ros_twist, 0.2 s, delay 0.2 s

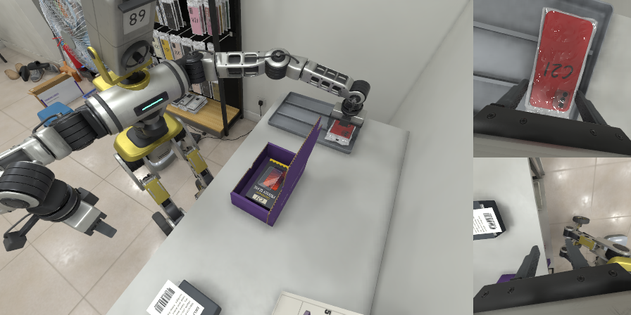R 331 -303 201, 0 7 -100, -94 -34 -2, 51. L 534 549 30, -4 17 -99, 98 22 0, 90. Base. Camera 715 -205 702, -46 42 -78, 71 70 -4

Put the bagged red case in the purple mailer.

right_twist: {linear: {x: 0.000, y: 0.000, z: 0.000}, angular: {x: 0.00, y: 0.00, z: 0.00}}
right_gripper: {position: 0.051}
left_twist: {linear: {x: 0.000, y: 0.000, z: 0.000}, angular: {x: 0.00, y: 0.00, z: 0.00}}
left_gripper: {position: 0.083}
cmd_vel: {linear: {x: 0.000, y: 0.000}, angular: {z: 0.00}}
